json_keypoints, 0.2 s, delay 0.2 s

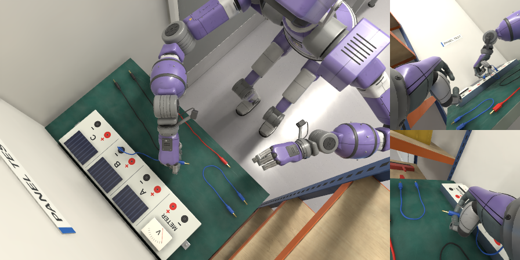R 665 21 72, 3 25 -97, 79 59 18, 0, tips 17 35 106, 19 55 108, 6 45 63, -10 43 56. L 494 199 135, 75 -34 -58, -52 24 -82, 11, tips 18 -29 106, 18 -66 107, 6 -43 74, -10 -40 66. Base. Camera 760 210 1123, -20 -21 -96, -71 70 -1
{"right": {"points": [661.0, -8.7, 187.7, 656.7, 15.3, 69.8, 672.7, 27.4, 73.4], "thumb": [17.4, 34.6, 106.4], "index": [18.7, 55.4, 108.0], "middle": [6.3, 44.7, 62.9], "ring": [-10.1, 42.7, 56.3]}, "left": {"points": [404.8, 239.3, 204.0, 486.2, 202.6, 122.4, 502.3, 195.2, 147.5], "thumb": [17.8, -28.6, 106.4], "index": [17.8, -65.5, 107.3], "middle": [6.4, -43.1, 74.4], "ring": [-10.0, -40.0, 66.1]}, "base": [0.0, 0.0, 0.000]}

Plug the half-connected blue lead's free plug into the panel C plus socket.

{"right": {"points": [640.7, -11.2, 198.4, 661.8, -3.1, 80.1, 675.3, 11.3, 85.2], "thumb": [19.5, 47.6, 99.5], "index": [20.5, 44.4, 100.9], "middle": [6.2, 44.7, 63.4], "ring": [-10.1, 42.7, 56.2]}, "left": {"points": [404.8, 239.2, 204.1, 486.1, 202.5, 122.3, 502.3, 195.0, 147.7], "thumb": [17.8, -28.1, 106.3], "middle": [6.4, -43.1, 74.5], "ring": [-10.0, -40.1, 66.6]}, "base": [-0.1, 0.2, 0.000]}
